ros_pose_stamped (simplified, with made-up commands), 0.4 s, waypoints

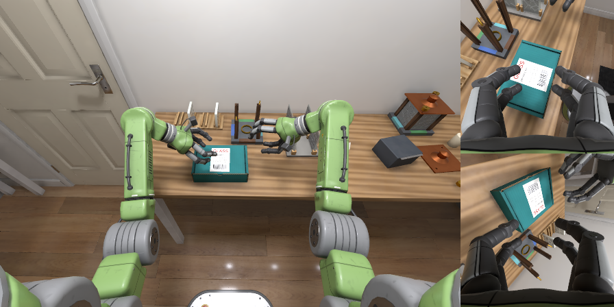R 601 -102 1014, 24 70 -67, 21 63 74, 58, tips 18 -37 147, 18 37 147, -18 37 147, -18 -37 147. L 584 80 985, 21 -67 -71, -96 -29 0, 55, tips 18 36 147, 18 -35 147, -18 -35 146, -18 35 147. Base. Head 0 52. Camera 110 0 1559, 62 0 -78, 0 -100 0
right_pose: {position: {x: 0.6005, y: -0.1023, z: 1.0138}, orientation: {x: 0.149, y: 0.901, z: 0.402, w: 0.068}}
right_gripper: {position: 0.0582}
right_thumb: {thumb_x: 0.0184, thumb_y: -0.0371, thumb_z: 0.1465}
right_index: {index_x: 0.0184, index_y: 0.0371, index_z: 0.1466}
right_middle: {middle_x: -0.0184, middle_y: 0.0367, middle_z: 0.1466}
right_ring: {ring_x: -0.0184, ring_y: -0.0366, ring_z: 0.1470}
left_pose: {position: {x: 0.5843, y: 0.0805, z: 0.9848}, orientation: {x: 0.743, y: -0.550, z: 0.308, w: 0.226}}
left_gripper: {position: 0.0552}
left_thumb: {thumb_x: 0.0184, thumb_y: 0.0362, thumb_z: 0.1467}
left_index: {index_x: 0.0184, index_y: -0.0350, index_z: 0.1465}
left_middle: {middle_x: -0.0184, middle_y: -0.0350, middle_z: 0.1464}
left_ring: {ring_x: -0.0184, ring_y: 0.0349, ring_z: 0.1469}
base: {forward: 0.0000, left: 0.0000, turn_left: 0.000}
head: {pan: 0.001, tilt: 0.899}

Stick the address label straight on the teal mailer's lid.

right_pose: {position: {x: 0.5937, y: -0.1194, z: 1.0408}, orientation: {x: 0.203, y: 0.891, z: 0.396, w: 0.090}}
right_gripper: {position: 0.0600}
right_thumb: {thumb_x: 0.0184, thumb_y: -0.0377, thumb_z: 0.1466}
right_index: {index_x: 0.0184, index_y: 0.0384, index_z: 0.1465}
right_middle: {middle_x: -0.0184, middle_y: 0.0378, middle_z: 0.1466}
right_ring: {ring_x: -0.0184, ring_y: -0.0377, ring_z: 0.1470}
left_pose: {position: {x: 0.5981, y: 0.1612, z: 1.0275}, orientation: {x: 0.800, y: -0.462, z: 0.332, w: 0.190}}
left_gripper: {position: 0.0600}
left_thumb: {thumb_x: 0.0184, thumb_y: 0.0381, thumb_z: 0.1466}
left_index: {index_x: 0.0184, index_y: -0.0376, index_z: 0.1464}
left_middle: {middle_x: -0.0184, middle_y: -0.0378, middle_z: 0.1463}
left_ring: {ring_x: -0.0184, ring_y: 0.0376, ring_z: 0.1468}
base: {forward: 0.0000, left: 0.0004, turn_left: 0.000}
head: {pan: -0.010, tilt: 0.902}
